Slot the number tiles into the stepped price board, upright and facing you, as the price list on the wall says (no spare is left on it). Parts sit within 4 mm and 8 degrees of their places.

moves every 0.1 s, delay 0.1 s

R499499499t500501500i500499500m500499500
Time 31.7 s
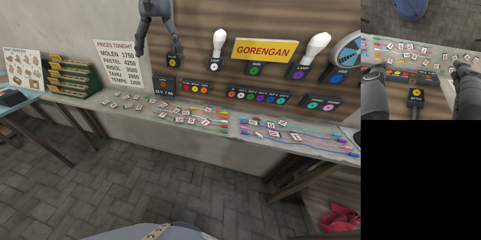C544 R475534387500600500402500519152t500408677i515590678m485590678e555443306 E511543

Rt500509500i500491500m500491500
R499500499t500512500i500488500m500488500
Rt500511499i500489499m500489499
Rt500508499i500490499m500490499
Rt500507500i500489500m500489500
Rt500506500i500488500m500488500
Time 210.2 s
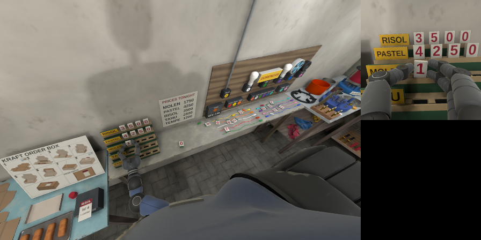C550 R407686353463490592592509538031t500472676i515527678m485526677e543693242 E479549

hold
Rt500498500m500502500
hold
Rm500502500
hold
Rt500498501
Rm500503501
Rt500497501
hold
R500500498
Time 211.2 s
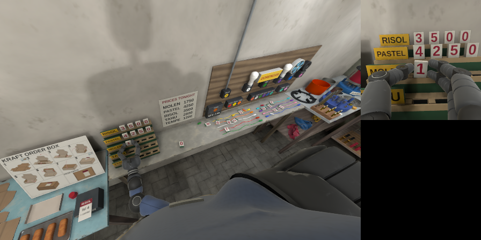C550 R407686353463490592592509538032t500472676i515527678m485527677e543693242 E479549

R501499495
R503499492
R508499489501499499500
R517499489502496496500t500498500i500503500m500504500
R530500491504493492500i500504500m500503500
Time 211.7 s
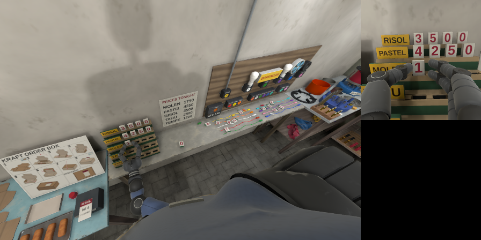C550 R410686349461490592592508540036t500469676i515527678m485529678e546693240 E479549

R542502497507489489500t500498500i500504500m500502500e575496517
R552505505509486486500e587489508
R557506512509483483500e590482498
R559507515510482481500i500501500e587477497
R560507518511481481500e582473501
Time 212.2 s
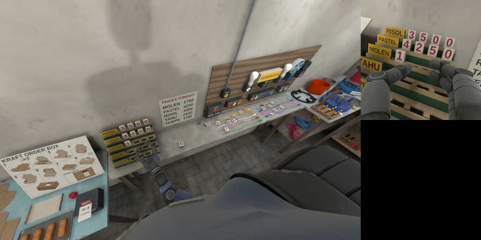C550 R434688351439492579578480559041t500467676i515531678m485531678e583689243 E479549

R560508520511480481500e574471505
R557507521510481481500e562472508
R551506519509484483500e552474515
R545505516507486485500e552471530
R542505516507487485500
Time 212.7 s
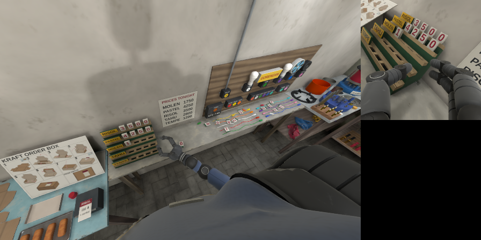C550 R463693361416504555545447572042t500467676i515532678m485531678e618675246 E479549

R542504517507487485500
R543504517507487485500
R544504517507486484500
R544504517507486484500
R545504518507486483500
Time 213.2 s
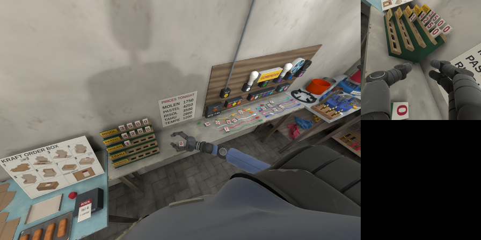C550 R485696369409523535509430571042t500467676i515532678m485531678e645654270 E479549

R548504519507485482500
R551504520508484481500
R554504521508484480500
R555504521508483480500
R556504521508483479500
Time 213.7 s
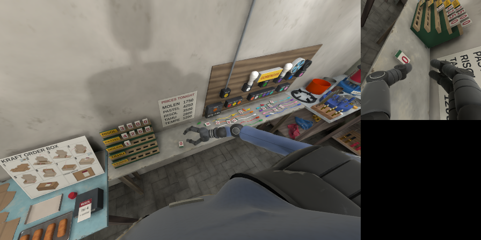C550 R513700379415550516466425556042t500467676i515532678m485531678e662625294 E479549

R555504521507483479500
R556503521507484479500
R556503520507484479500
R555503520507483479500
R554503520506483479500
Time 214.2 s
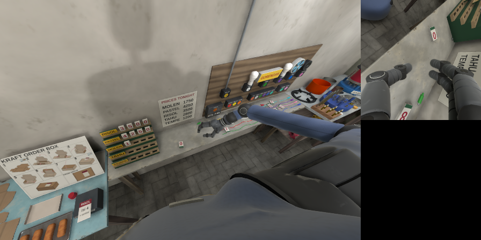C550 R544703391436577502427438530042t500467676i515532678m485531678e667602310 E479549

R554502520506483479500
R555502520506483479500
R554503520506483478500
R553504520505483478500
R552505520505483479500
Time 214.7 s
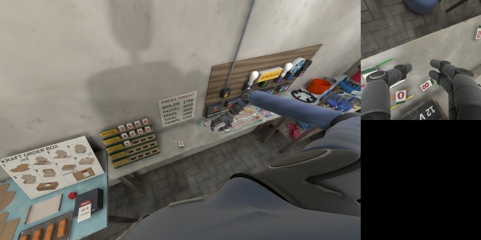C550 R575705402468595497405468499042t500467676i515532678m485531678e664595320 E479549

R550506519505484480500
R542508516504486483500e491497516
R531509512503489486500e492497514
R519508508502493491500
R508507503501497495500
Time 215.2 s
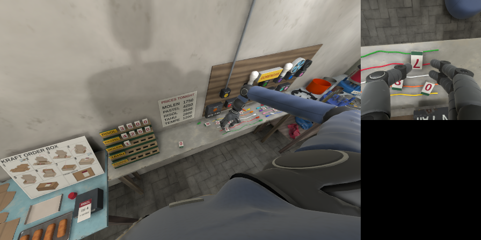C550 R599709411497600499404497474042t500467676i515532678m485531678e661592327 E479549

R501504500501499497500
R499503499
hold
hold
hold
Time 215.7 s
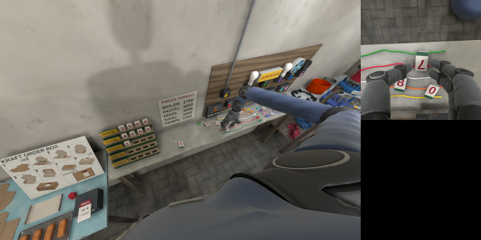C550 R600711412500600500404500472042t500467676i515532678m485531678e659594328 E479549

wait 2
R498502499500501500500
R498507499
R499509499501501500500
R500509499
R500507498t500504499i500497499m500497499
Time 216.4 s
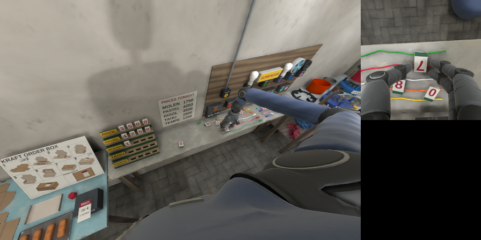C550 R600714412500600500404500473042t500467676i515532678m485531678e659596328 E479549

R499505498t500502500i500498500m500498500
R499502499t500505499i500496499m500496499
Rt500510498i500492499m500493499
Rt500515496i500488498m500489498
Ri500489498m500490498
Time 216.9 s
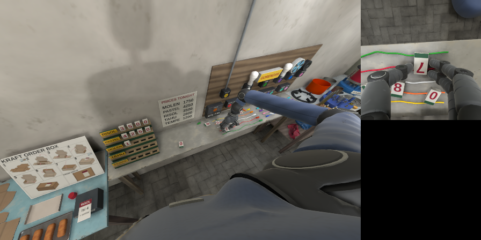C550 R600717412500600500404500473033t500472675i515529677m485528677e658597328 E479549

R500500499500500500500t500512497i500489498m500489498
hold
Rt500512496i500489497m500489497
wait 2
R500498499
R499495498
R496489497501500501500
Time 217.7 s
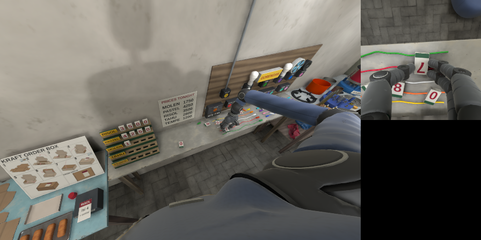C550 R600717412500600500404500474028t500475675i515526677m485526677e658597328 E479549

R492484496502500502500
R482480492505499503500
R470479487508497505500
R458479483511497507500
R449481480513497509500
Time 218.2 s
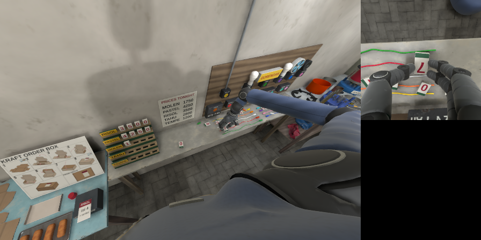C550 R592709409496600507404498472028t500475675i515526677m485526677e662591324 E479549

R444484478514496511500
R442486477515496511500
R442487477515496511500
R441489477515496511500
R442491477515497512500
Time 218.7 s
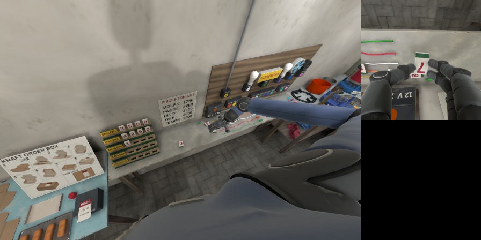C550 R563701399478593530407490464028t500475675i515526677m485526677e669585317 E479549

R441492476516497511500
R441492476515498511500
R441492476515498511500e495530490
R442492477514498510500
R442492477514498510500
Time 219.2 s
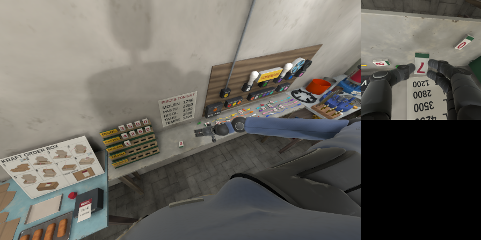C550 R532697387461576551412484456028t500475675i515526677m485526677e668595313 E479549

R443492478514499509500
R444492478514499509500
R445492478513500508500e471564478
R448493479512501507500
R449493480512501506500
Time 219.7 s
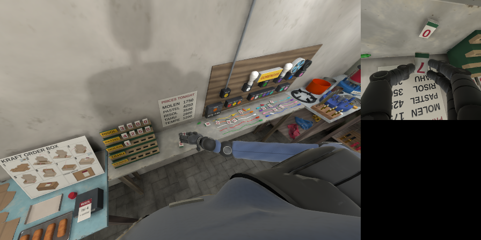C550 R502693376449556565415481450028t500475675i515526677m485526677e657627304 E479549

R451495480511501505500
R453494481511502505500
R454493482511503504500
R455493482511503503500e447552467
R454493483511504503500e445547469
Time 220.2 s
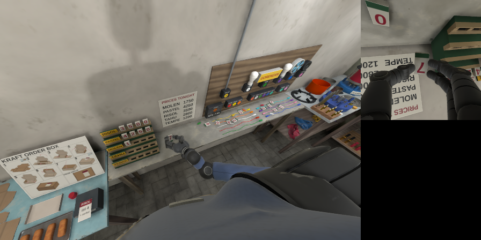C550 R477689367446538575416483449028t500475675i515526677m485526677e633660287 E479549

R454492483511505503500
R453492483511505503500
R451492483511505502500
R449492483511506502500e435530474
R446491484512506502500
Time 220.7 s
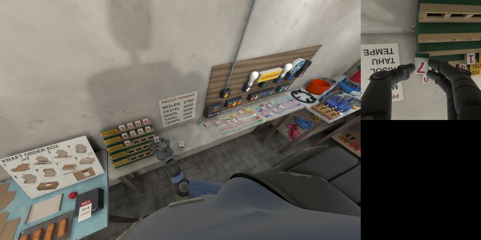C550 R453685359451520585413488452028t500475675i515526677m485526677e601683270 E479549

R443490485513506502500
R445491489512506502500
R451494495510506502500
R464497500508504502500e456505501
R478500504
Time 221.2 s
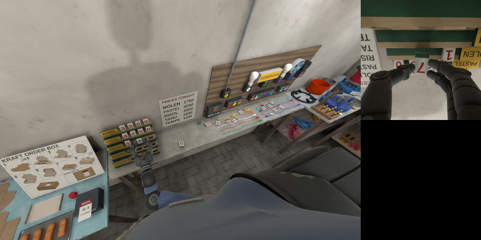C550 R426681354461500592408494461028t500475675i515526677m485526677e565693260 E479549

R489501507502500500500
R495500506
R498500503
hold
hold
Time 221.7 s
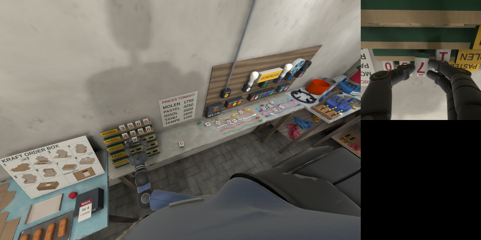C550 R419681357462495592408495462028t500475675i515526677m485526677e557693262 E479549

hold
hold
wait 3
R500501500
R500503501500500499500
R500504502
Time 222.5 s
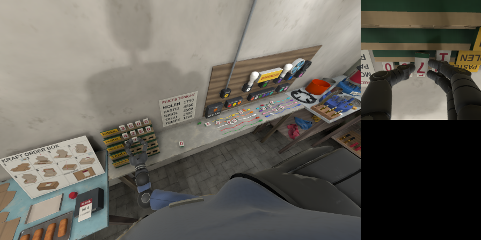C550 R419682357462495592408495462028t500475675i515526677m485526677e558693262 E479549

R500503501
R500502499
R500501498
R499501498
R499502499
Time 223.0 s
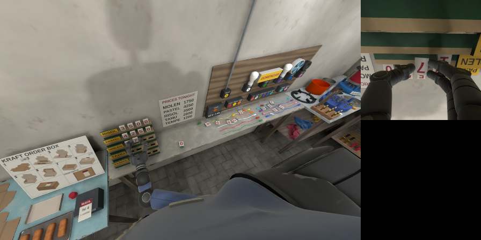C550 R419684358462496592408496462028t500475675i515526677m485526677e558693263 E479549

R499502499
R500503499
R500504499
R499505499
R499503498t500506499i500494499m500494499
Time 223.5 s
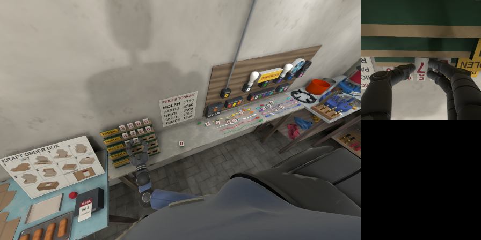C550 R419686358462496592408496462028t500475675i515526677m485526677e558693262 E479549

Rt500501500i500499500m500499500
Rt500499500i500502500m500502500
hold
hold
hold
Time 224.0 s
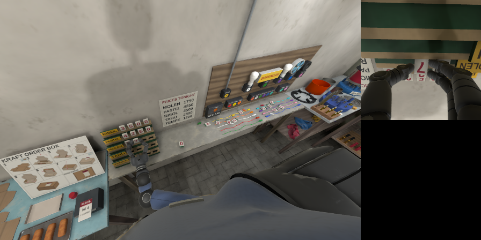C550 R419686358462496592408496462032t500473676i515528677m485528678e558693262 E479549

hold
R500499497
R502499494t500500499
R507498490500500501500
R512498489500501503500t500496500i500503500m500502500
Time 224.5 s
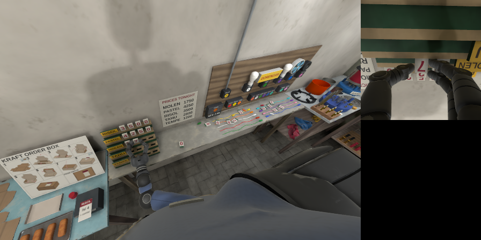C550 R420686356462496592408496462032t500473675i515528677m485528677e559693261 E479549

R524499492498501508500t500495501m500503500
R536500498496501513500t500495501e531497493
R548501507494501519500m500502500e540495496
R555501515493502524500t500498501i500501501e543493496
R558502521493503525500e543491497
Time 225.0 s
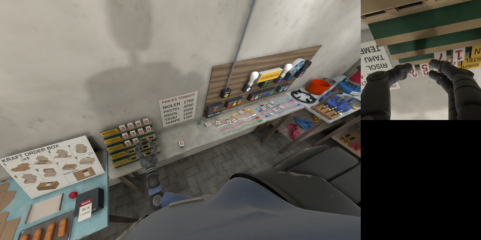C550 R438687356465495593411471465040t500468676i515531677m485531678e572692258 E479549

R558503524493503525500e541490498
R557503525493503526500m500501501e540489499
R557502525493503526500
R557501526492502525500
R557501527492502525500
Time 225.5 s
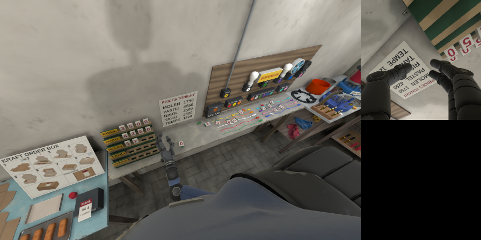C550 R469688370472493596434429475042t500467677i515532678m485532678e594687257 E479549

R557502527492502525500e538484503
R556501527492502525500e538483506
R556502528492502525500e538481505
R556502528492502525500e538479505
R556502528491502524500e538477506
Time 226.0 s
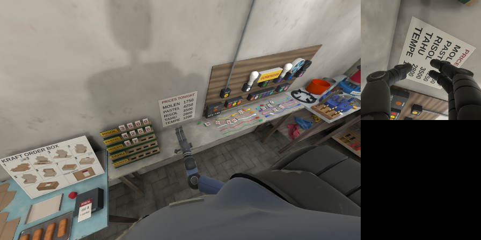C550 R500690386477496597473404490042t500467677i515532678m485532678e614677258 E479549

R556502528491502524500e538476506
R555502528492502525500e538474507
R556503528491502525500e538472508
R556503529491501525500e538470509
R556504529491501525500e537468509
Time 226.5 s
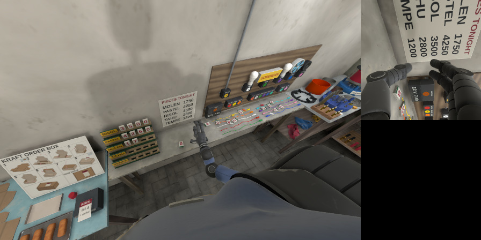C550 R530692402480503598518402507042t500467677i515532678m485532678e634664262 E479549

R556505528491501525500e536466509
R556506528490501525500e534465510
R556508528489501524500e532464510
R556508529489501524500e530465511
R556508528489501525500e527466511
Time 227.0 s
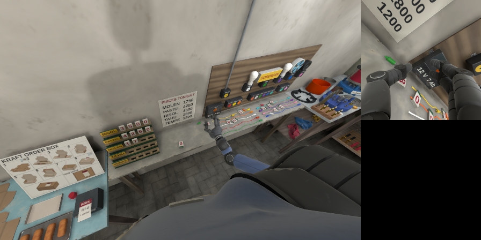C550 R559696418478511597559423523042t500467677i515532678m485532678e652647267 E479549

R556508528489501525500e524467510
R556508528488500524500
R556508528488500523500
R557507528488501523500e514477511
R556507527487501523500e511481512
